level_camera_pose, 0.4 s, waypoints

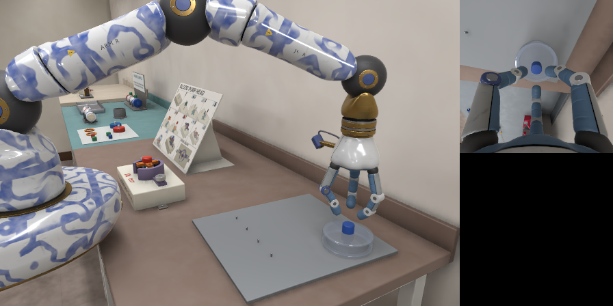R 230 318 609, -1 100 0, 99 1 11, 35, tips 0 -25 147, 22 12 147, -22 13 147. Base. Camera 411, -1 31 95, 100 2 0
R557580402499600500599501511035t500500500i500500500m500500500 B500500500

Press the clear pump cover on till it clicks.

R558581402500600500599500512035i500499500
